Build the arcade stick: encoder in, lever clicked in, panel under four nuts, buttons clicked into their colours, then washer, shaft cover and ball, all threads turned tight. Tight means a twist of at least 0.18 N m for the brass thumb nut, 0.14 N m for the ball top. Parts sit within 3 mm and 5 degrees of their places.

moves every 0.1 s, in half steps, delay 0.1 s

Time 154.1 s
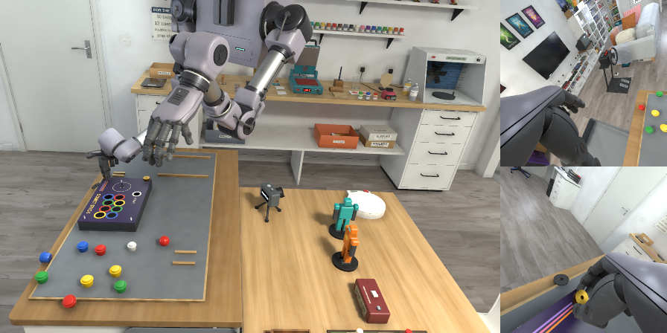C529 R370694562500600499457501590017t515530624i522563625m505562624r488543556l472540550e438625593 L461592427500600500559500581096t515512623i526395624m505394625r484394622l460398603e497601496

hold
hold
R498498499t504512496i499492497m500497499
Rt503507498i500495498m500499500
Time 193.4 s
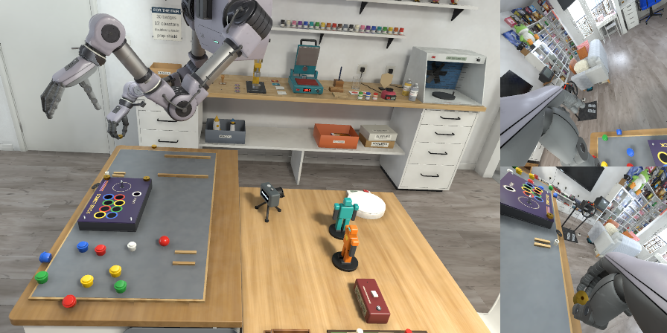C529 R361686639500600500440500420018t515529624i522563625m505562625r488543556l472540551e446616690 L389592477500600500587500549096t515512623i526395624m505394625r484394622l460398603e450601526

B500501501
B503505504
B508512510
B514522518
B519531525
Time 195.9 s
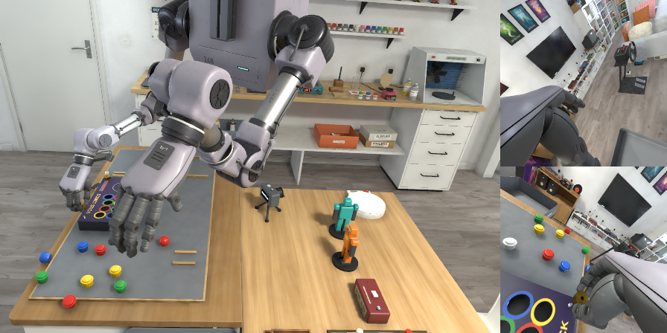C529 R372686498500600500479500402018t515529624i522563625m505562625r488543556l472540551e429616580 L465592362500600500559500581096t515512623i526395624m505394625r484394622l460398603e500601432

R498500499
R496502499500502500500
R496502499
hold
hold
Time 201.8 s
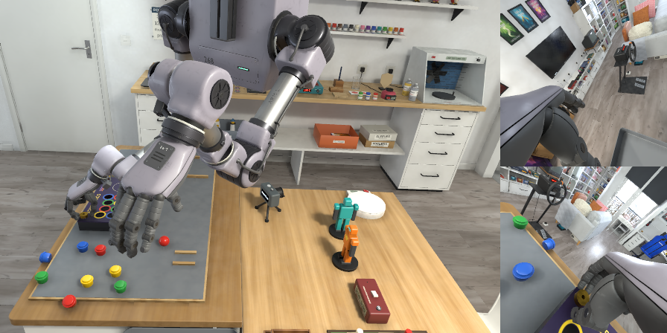C529 R372694498501600501411501453030t515524624i522569625m505569625r489540565l473538558e448623566 L465592362500600500559500581096t515512623i526395624m505394625r484394622l460398603e500601432

R497498501498398499500
R497498501498398499500
R500498500498396499500
R500498500499390497500
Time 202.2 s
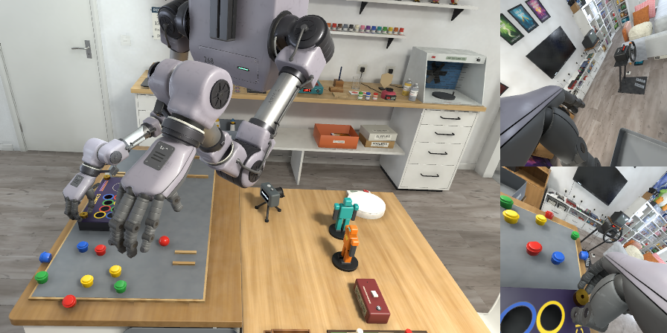C529 R372694498500600501458501409030t515524624i522569625m505569625r489540566l473538559e436620574 L465592362500600500559500581096t515512623i526395624m505394625r484394622l460398603e500601432

R498496499499390497500
R498496499499388497500
R498496499499388497500
R498496499499388497500
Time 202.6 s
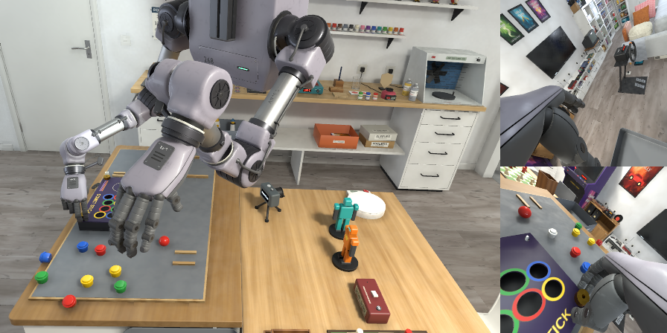C529 R372695499499600501539501408030t515524624i522569625m505569625r489540566l473538559e417616568 L465592362500600500559500581096t515512623i526395624m505394625r484394622l460398603e500601432

R499498497501388498500
R501498498501388498500
R499498497503386499500
R500498500503388499500
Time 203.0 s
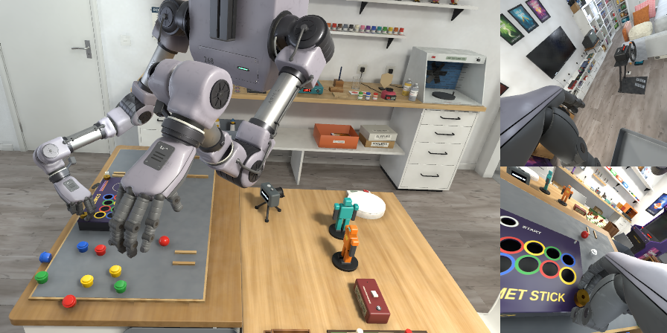C529 R372694498499600499594500466030t515524624i522569625m505569625r489540566l473538559e409617546 L465591362500600500559500581096t515512623i526395624m505394625r484394622l460398603e500601432

R501496496503414499500
R501498498503460499500
hold
hold
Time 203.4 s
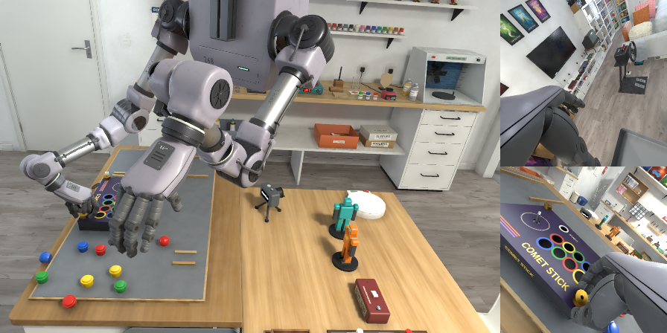C529 R372694498500600499597500524030t515524624i522569625m505569625r489540566l473538559e410615528 L465592362500600500559500581096t515512623i526395624m505394625r484394622l460398603e500601432

R503500499502500501500
Rt500503500i500496500m500496500
Rt500504500i500495500m500495500
R499498502500502500500t500504500i500495500m500495500
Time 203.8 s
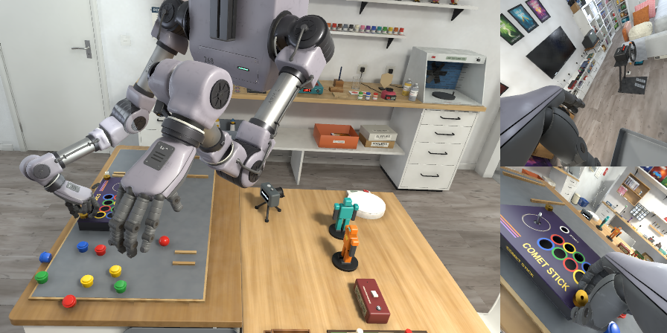C529 R372694498500600500597500524028t515525624i522568625m505568625r489540566l473538559e410615528 L465592362500600500559500581096t515512623i526395624m505394625r484394622l460398603e500601432

Rt500504500i500497500m500496500
R500500500500502500500t500499500i500499500m500499500
Rt502517495i499492498m500492497r500500499l500500499
Rt503530489i499485495m500487494r500500497l500500497
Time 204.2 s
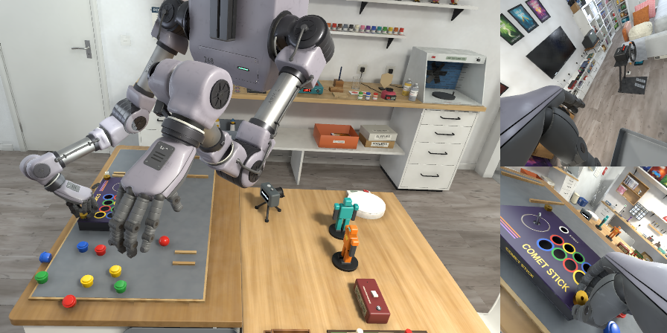C529 R372694498500600500597500523021t515528624i522564625m505564625r489540566l473538559e410615528 L465592362500600500559500581096t515512623i526395624m505394625r484394622l460398603e500601432

R500500500500508500500t503529489m500487494
R500500500500546500500i499486495m500487494r500500497l500500498
R500500500500586500500t502524492i499487496m500488495r500500497l500500498
R500500500500604500500t502523492i499488496l500500498
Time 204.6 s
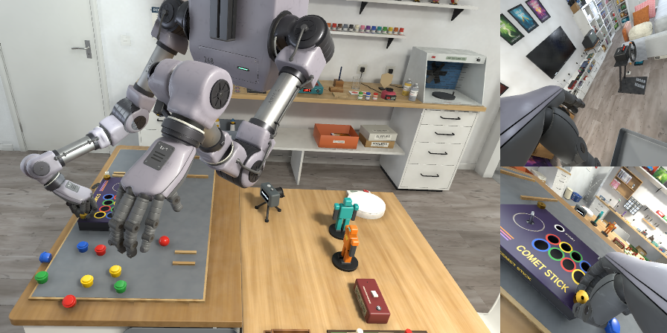C529 R372694498500600500600500508016t515531624i522562625m505563625r489540563l473538556e409616532 L465591362500600500559500581096t515512623i526395624m505394625r484394622l460398603e500601432

R500500500497608501500t502521493m500489496r500500497l500500498
R500500500497608501500t502516495i499491497m500491497l500501498
R500500500498608499500t502512497i499493498m500493498r500501497l500501498
R500500500498610499500t502509498i500495499m500495498l500501498
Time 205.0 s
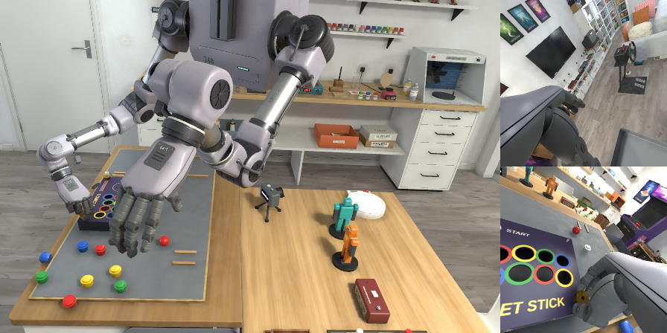C529 R372694498500600501569501427017t515530624i522562625m505563625r489540559l473538553e413616562 L465592362500600500559500581096t515512623i526395624m505394625r484394622l460398603e500601432

R500500500499608502500t501507498i500496499r500501498
R500500500499610502500t501507498m500496498r500501499l500501499
R500502500499610502500t501506499i500496499r500502499
R499500502499606504500t501509498i500495498m500495498r500501500
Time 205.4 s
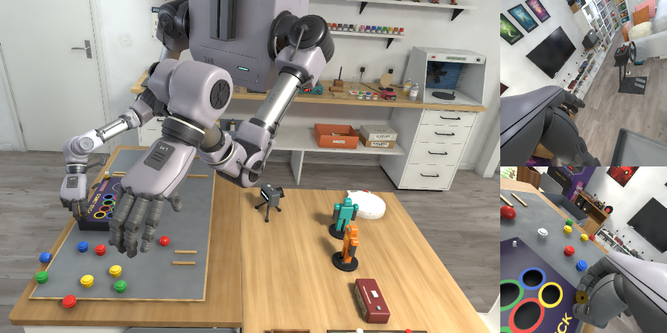C529 R372694498501600501505501400018t515529624i522563626m505563625r488541557l472539552e423617573 L465592362500600500559500581096t515512623i526395624m505394625r484394622l460398603e500601432

R499500502499604504500t501513496i499493497m500493497
R500500500499604502500t501514496
R500500500501604503500t501515496i499491498m500491497
R500500500503606503500t502519494i499489497m500489496l500501500
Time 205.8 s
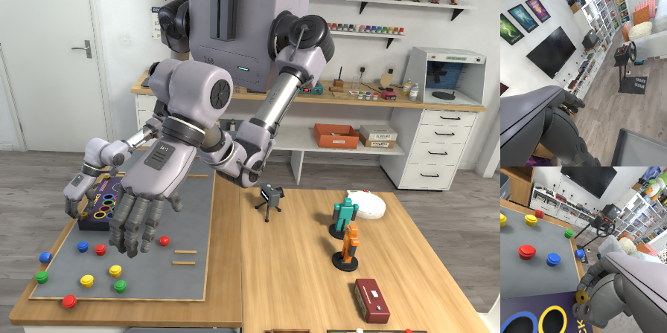C529 R372694498502600499433501425018t515530624i522563625m505563625r488543556l472540551e442622571 L465592362500600500559500581096t515512623i526395624m505394625r484394622l460398603e500601432

R500500500503606503500r500500499
R500500500501610503500t502516495i499491497m500491497
R500500500502608501500t502514496i499492498m500492497
R500500500504610501500t501512497i499493498m500493498
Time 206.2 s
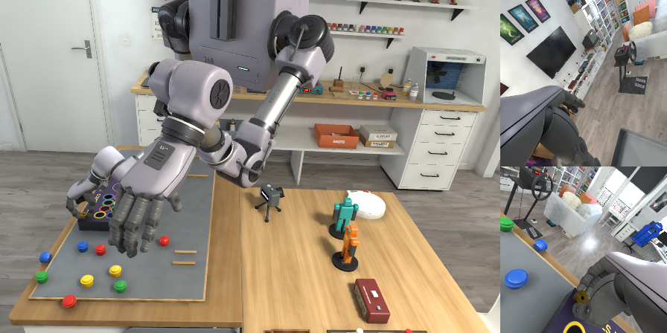C529 R372694498501600499400501495017t515530624i522562625m505563625r488542556l472540551e452625556 L465591362500600500559500581096t515512623i526395624m505394625r484394622l460398603e500601432

R500500500504610501500t501510497i500494498m500494498
R500500500503608499500t501509497i500495498m500495498
R500500500503610499500t501507498i500496499m500496498
R502500501503606499500t501508498m500495498
